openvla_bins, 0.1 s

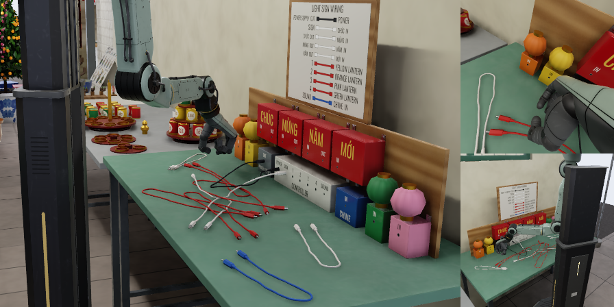R -59 4 2092, -29 90 34, 86 8 51, 9, tips 22 37 129, 24 77 131, 8 53 90, -13 49 80. Base. Camera 546, 2 -97 -23

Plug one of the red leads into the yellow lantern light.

119 129 134 131 108 121 21 128 128 128 128 128 128 128 128 128 128 128 128 128 128 128
